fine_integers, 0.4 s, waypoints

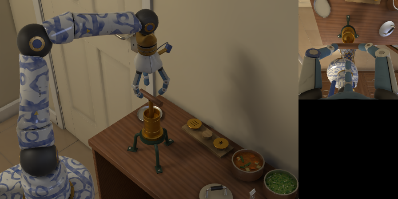R 468 -72 1107, 0 -1 -100, -59 -81 0, 59, tips 0 -37 147, 33 19 147, -32 19 147. Base. Camera -466 -923 2117, 57 52 -64, 65 -76 -3
46823,-7209,110668,29838,-9696,90,5915,0,-3749,14695,3277,1921,14671,-3231,1854,14689,0,0,0

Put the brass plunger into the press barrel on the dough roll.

43484,-6594,115142,29845,-9689,52,5940,0,-3740,14689,3220,1867,14661,-3246,1838,14683,15,-4,1
